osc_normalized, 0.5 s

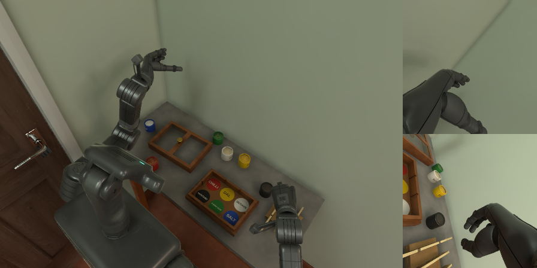R 500 -228 166, 54 -2 -84, 58 73 35, 19, tips 15 30 124, 24 64 125, 6 64 125, -10 40 66, -22 39 60. L 515 320 486, 95 -26 -18, -27 -96 -4, 96, tips 15 12 123, 21 -106 124, 4 -106 125, -13 -107 122, -28 -104 102. Camera -45 -315 1072, 49 42 -76, 66 -75 1

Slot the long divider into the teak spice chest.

[-0.109, 0.034, -0.133, 0.050, 0.247, -0.032, 0.62, 0.000, 0.000, 0.000, 0.000, 0.000, 0.000, 0.000, 0.000, 0.000, 0.000, 0.000, 0.000, 0.000, 0.000, 0.000, 0.000, 0.000, 0.000, 0.000, 0.000, 0.000, -1.00, 0.000, 0.000, 0.000, 0.000, 0.000, 0.000, 0.000, 0.000, 0.000, 0.000, 0.000, 0.000, 0.000, 0.000, 0.000]
